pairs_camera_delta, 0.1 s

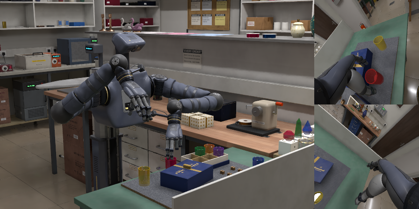R -68 41 1663, 1 98 21, 67 15 -73, 96, tips 15 -12 123, 21 106 124, 4 106 125, -13 107 122, -28 104 102. L 62 226 1973, 2 98 21, 9 -21 97, 77, tips 15 -1 124, 24 -93 126, 7 -93 126, -10 -40 66, -22 -39 60. Base. Camera 737, -1 -98 -21

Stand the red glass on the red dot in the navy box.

R: position x=+0 y=+0 z=+0 | L: position x=+1 y=+0 z=+0 rotation rx=-0.3 ry=-0.1 rz=+0.5 grip=+1 thumb thumb_x=+0 thumb_y=+0 thumb_z=+0 index index_x=+0 index_y=+0 index_z=+0 middle middle_x=+0 middle_y=+0 middle_z=+0 ring ring_x=+0 ring_y=+0 ring_z=+0 little little_x=+0 little_y=+0 little_z=+0 | base forward=+0 left=+0 turn_left=+0.0
